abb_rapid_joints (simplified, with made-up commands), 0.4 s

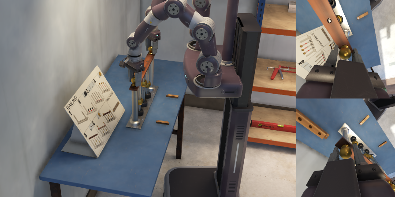R joints 17 0 30 123 0 28 124, 315 -265 266, 0 0 -100, -64 77 0, 46. L joints -17 13 28 101 0 37 -124, 405 86 267, 0 0 -100, -63 78 0, 46. Torso joints 791. Base. Camera 374 2028 1415, -2 -84 -54, -100 1 1
T_ROB_R: MoveAbsJ [16.7,0.0,29.7,122.8,0.2,27.6,123.7], v10, fine, tool0;
T_ROB_R: g_MoveTo 45.6;
T_ROB_L: MoveAbsJ [-16.7,13.1,28.3,101.3,0.0,37.2,-124.5], v10, fine, tool0;
T_ROB_L: g_MoveTo 45.7;
Set_torso [791.0];
Set_base [0.0,0.0,0.0];

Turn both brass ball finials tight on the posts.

T_ROB_R: MoveAbsJ [16.6,-0.2,29.8,122.7,0.5,27.4,75.3], v10, fine, tool0;
T_ROB_L: MoveAbsJ [-16.7,13.1,28.4,101.3,0.0,37.2,-76.4], v10, fine, tool0;
Set_base [0.0,0.1,0.0];
